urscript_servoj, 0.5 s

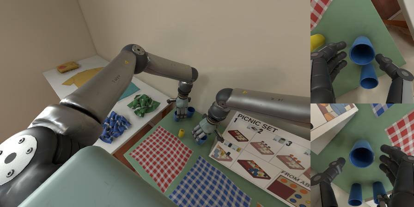R joints 101 8 -121 87 -61 12 30, 544 -27 86, 1 1 -100, -75 66 0, 73, tips 0 -46 145, 23 45 147, 0 45 147, -23 45 147. L joints 99 17 -125 70 -62 19 1, 632 162 83, -1 0 -100, 81 58 -1, 61, tips 0 37 144, 23 -41 146, 0 -41 147, -23 -41 146. Torso joints 774. Base. Head 32 46. Camera 126 43 682, 59 36 -72, 52 -85 0
servoj([1.7655, 0.1415, -2.1035, 1.5157, -1.0658, 0.2099, 0.5264]) # right
rq_move(107) # right
set_thumb([0.000, -0.046, 0.145]) # right
set_index([0.023, 0.045, 0.147]) # right
set_middle([0.000, 0.045, 0.147]) # right
set_ring([-0.023, 0.045, 0.147]) # right
servoj([1.7353, 0.2883, -2.1803, 1.2254, -1.0900, 0.3336, 0.0217]) # left
rq_move(132) # left
set_thumb([0.000, 0.037, 0.144]) # left
set_index([0.023, -0.041, 0.146]) # left
set_middle([0.000, -0.041, 0.147]) # left
set_ring([-0.023, -0.041, 0.146]) # left
set_torso([0.774])
set_base([0.000, 0.000, 0.0000])
set_head([0.5508, 0.7986])

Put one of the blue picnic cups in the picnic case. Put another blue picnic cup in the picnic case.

servoj([1.7269, 0.1326, -2.1182, 1.4918, -1.0446, 0.1841, 0.5163]) # right
rq_move(106) # right
set_middle([0.000, 0.044, 0.147]) # right
set_ring([-0.023, 0.044, 0.147]) # right
servoj([1.6991, 0.2788, -2.1855, 1.2023, -1.0669, 0.3154, 0.0179]) # left
rq_move(105) # left
set_thumb([0.000, 0.047, 0.145]) # left
set_index([0.023, -0.045, 0.147]) # left
set_middle([0.000, -0.045, 0.146]) # left
set_ring([-0.023, -0.045, 0.146]) # left
set_base([0.000, 0.000, 0.0006])
set_head([0.5479, 0.7981])
